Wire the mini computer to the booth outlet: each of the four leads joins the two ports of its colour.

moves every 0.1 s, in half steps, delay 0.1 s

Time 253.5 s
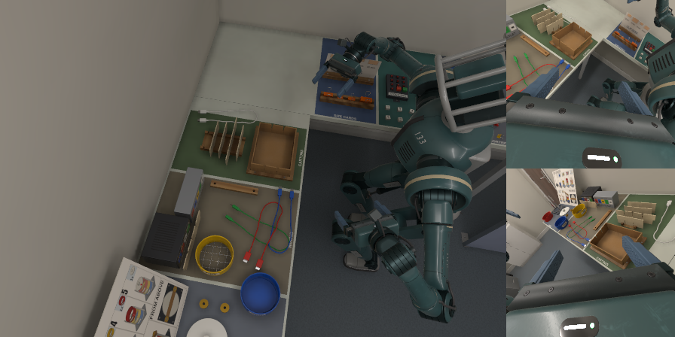C561 R572740466437541434438524575110e655758543 L580734348484555582597492524110e634761286

hold
B501501500
B504505501
B508510502
B513515503
B517519504
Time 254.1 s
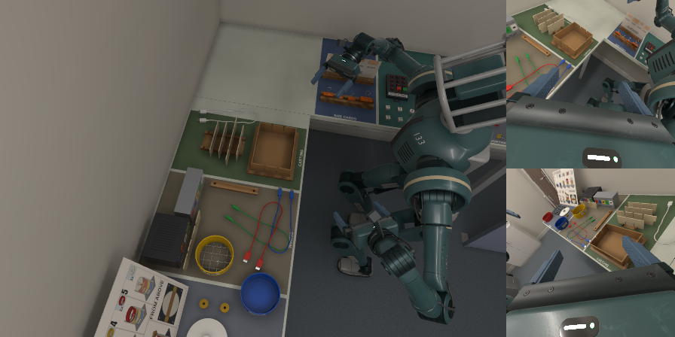C561 R569740464437541434437524574110e650758540 L578734346484555582597492525110e631761283

B521523505
B524527506
B526531507
B529534507
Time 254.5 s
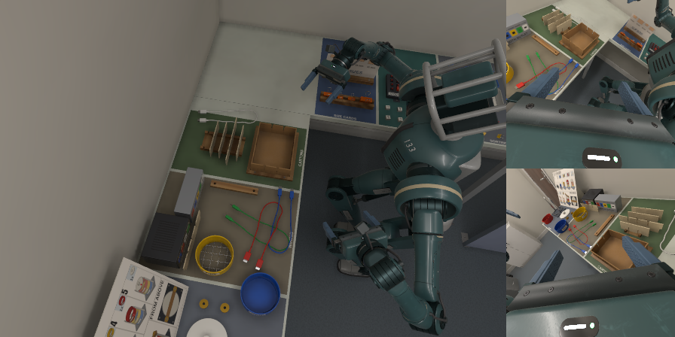C561 R557740455438541433436524573110e636758532 L567734337483555581596492526110e622761275

B531536508
B533538508
B534539509
B534540508
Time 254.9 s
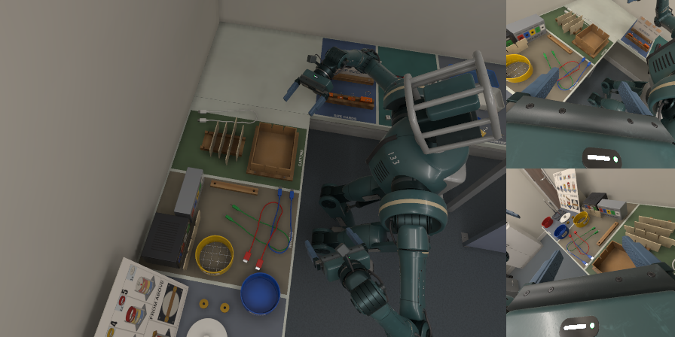C561 R542740443440541432435524572110e622758523 L555734325481555581596492528110e612761265

B534539508
B533539508
B532537509
B530535508
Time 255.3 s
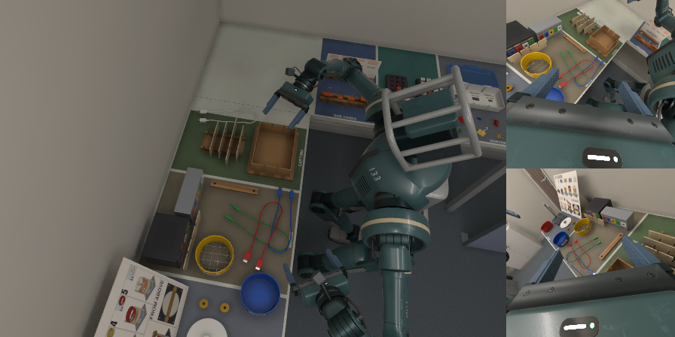C561 R522740425442541430433524570110e597758506 L537734308479555580595492530110e594761248

B528533507
B526530506
B523526506
B519522505
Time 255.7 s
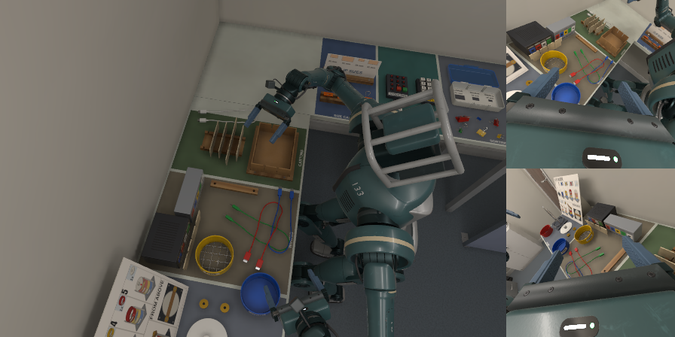C561 R507740412443542429432524569110e581758495 L525734295477555580594492532110e584761237

B515518504
B512513503
B508508502
hold
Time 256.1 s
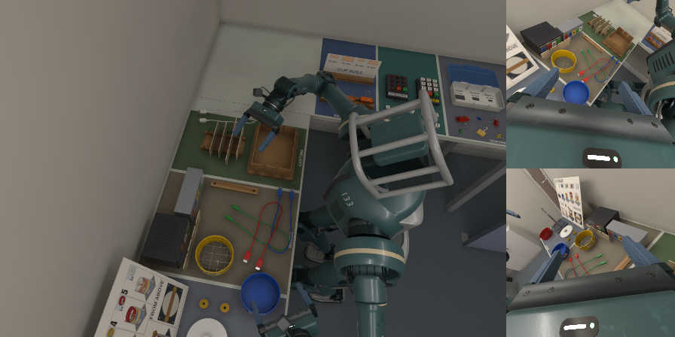C561 R499740405444542428431524568110e574758489 L519734288476555580594492533110e579761232

hold
hold
R502522515511500496460 L486514519510500504460
R506546529522498493460 L468530539520500507460
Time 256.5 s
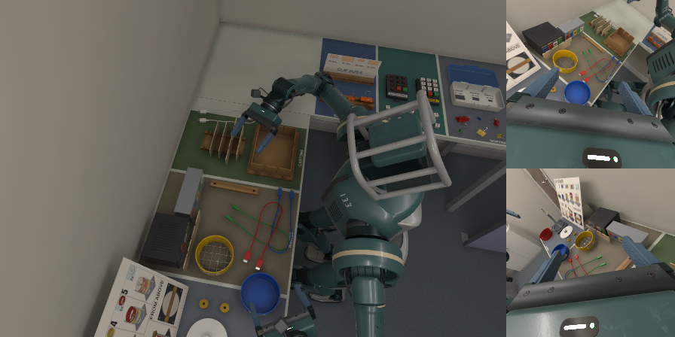C561 R499740405444542429431523568110e574757490 L518734288476555580594492533109e579762232

R510566543532498491460 L455544557528500511460
R512576550536498489460 L447548566532502512460
R513578554537498488460 L444552573535502509460
R512576553537498488460 L445550577532500507460
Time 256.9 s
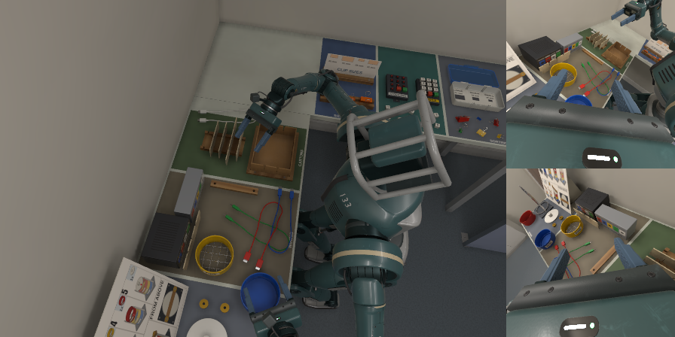C561 R501752413447558438431514571079e579756491 L510742298474539589595492531078e581768234

R510570549535498491460 L447548581528498501461e485504502
R510556540528498493500 L447544584524498497500
R506532524515498495500 L449542588519500493500
R502512510 L452540588513498488500e433486500
